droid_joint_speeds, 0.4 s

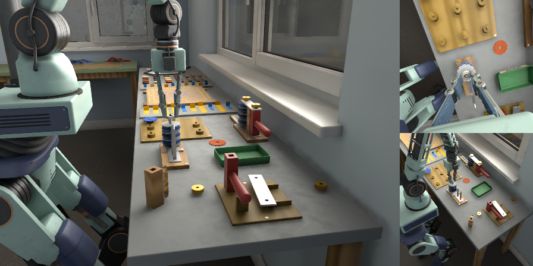R joints 5 18 28 137 -17 29 -53, 333 114 124, 0 0 -100, 100 1 0, 23. Torso joints 336. Base. Camera 268 -857 384, 15 93 -33, 99 -16 -1

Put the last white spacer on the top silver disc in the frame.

[-0.10, 0.13, -0.11, 0.01, -0.14, -0.13, 0.13, 0.87, 0.000, 0.000, 0.000, 0.000]
